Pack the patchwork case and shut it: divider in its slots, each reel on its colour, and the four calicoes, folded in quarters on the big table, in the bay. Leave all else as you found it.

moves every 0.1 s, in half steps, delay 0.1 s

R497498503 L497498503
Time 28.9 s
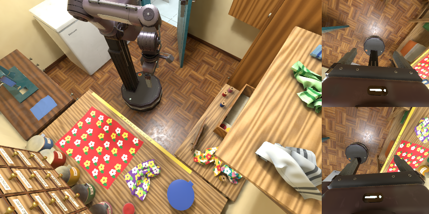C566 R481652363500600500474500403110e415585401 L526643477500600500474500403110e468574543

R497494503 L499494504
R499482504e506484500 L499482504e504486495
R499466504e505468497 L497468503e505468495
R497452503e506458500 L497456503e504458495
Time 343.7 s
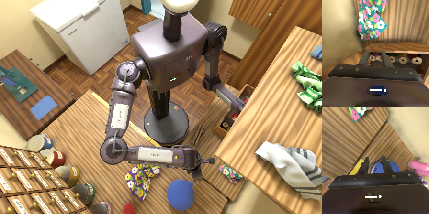C566 R542724250530589465506462408037e450636272 L608716291519595475440531573035e567697384

R551508512512528493500
R548508514513528491500 L499498504
R546512515513530491500
R544514514512530493500
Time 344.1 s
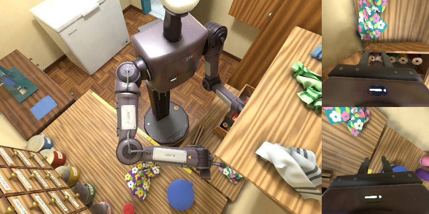C566 R552726251528590467486470406037e462641273 L609716291519595475440531573035e567697384

R543518516512530493500
R541518516513530491500
R539518515513528491500
R539518515510528493500
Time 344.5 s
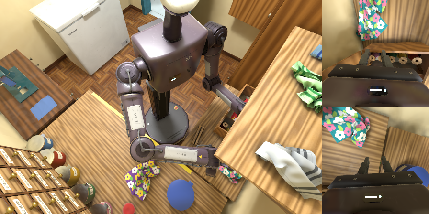C566 R563731255526592471459483410037e473646276 L609716291519595475440531573035e567697384

R539518515510530493500
R539518515513530491500
R539516515513528491500
R534514514510524493500
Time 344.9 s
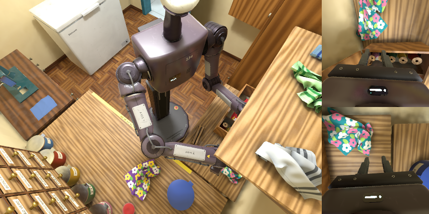C566 R572735258525593474439494421037e482651280 L609716291520595475440531573035e567697384

R528512512508522494500e538506521
R520508510505516495500
R512504508505510497500
hold
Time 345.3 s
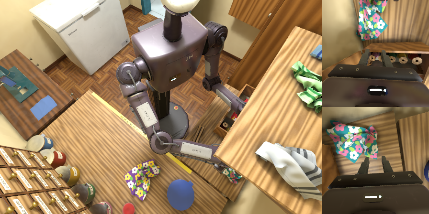C566 R579738260525594476427502432037e490653284 L609716291519595475440531573035e567697384

hold
hold
R498498501
hold
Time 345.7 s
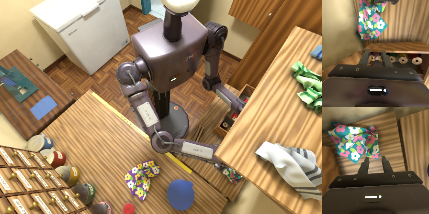C566 R580739260525594477426503433037e490653285 L609716292519595475440531573035e567697384

L498498501
L496498499
hold
hold
hold
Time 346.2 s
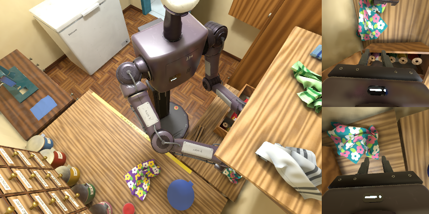C566 R580739260525594477426503433037e491653285 L608716291519595475440531573035e567697384

R498506499500504500500
R499514498500508500500
R499522496500512500500
R499526496500516500500
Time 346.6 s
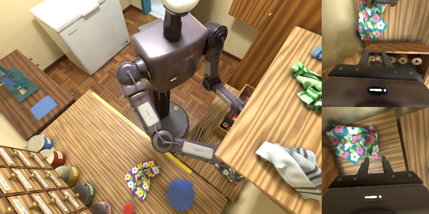C566 R580740260524594476424503435037e491654286 L608716291519595475440531573035e567697384

R499530496500518500500
R499532498499516502500
R499530498
R498528499500502500500
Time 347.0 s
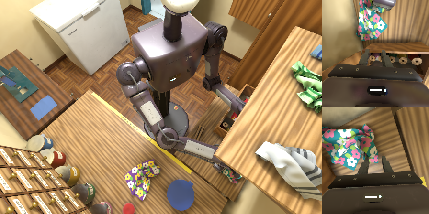C566 R581747259520594474416502445037e496657290 L608716291519595475440531573035e567697384

R498522501
R497516503
R496512501
R498508501
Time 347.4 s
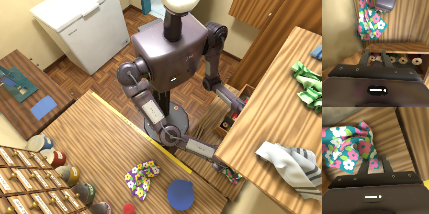C566 R581753258520594473416502446037e498659293 L608716291519595475440531573035e567697384

hold
R497498503
hold
hold
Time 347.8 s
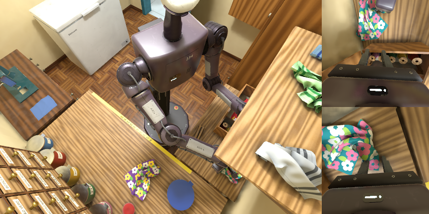C566 R581754258520594473416502446037e498660293 L608716291519595475440531573035e567697384

hold
hold
R496496501
R494496500
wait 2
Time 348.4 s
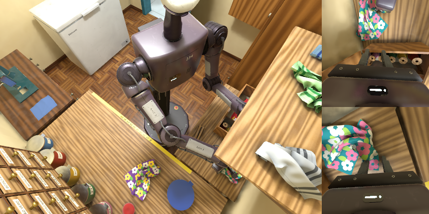C566 R581754258520594473416502446037e498660293 L608716291519595475440531573035e567697384

R495498503
hold
hold
R496500501
R496504501
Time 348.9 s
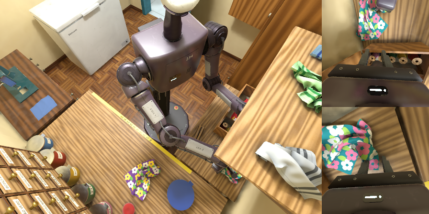C566 R580754258520594473416502446037e498660293 L608716291519595475440531573035e567697384

R498506501
R498504501
R497504503
hold
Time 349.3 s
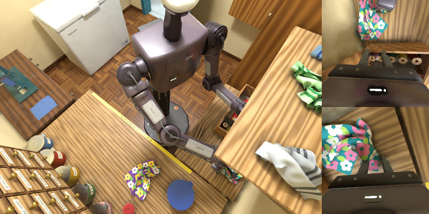C566 R580755258520594473416502446037e498660293 L608716291519595475440531573035e567697384

hold
R499504504500500500491
R501504504
R504504507500500500481
R506502508
